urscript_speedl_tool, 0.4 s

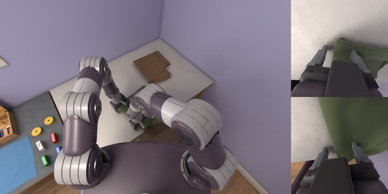R -36 858 330, 10 99 10, 70 -14 70, 78. L -163 857 453, 10 99 10, 69 -14 71, 78. Base. Head 0 58. Camera 1664, 0 85 53, 100 0 0

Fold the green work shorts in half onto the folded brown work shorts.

speedl(in_tool([0.001, 0.001, 0.013, 0.00, 0.00, 0.00]), a=5) # right
rq_move(42) # right
speedl(in_tool([0.001, -0.001, 0.010, 0.00, 0.00, 0.00]), a=5) # left
rq_move(43) # left
set_base([0.000, 0.000, 0.000])
set_head([0.00, 0.00])
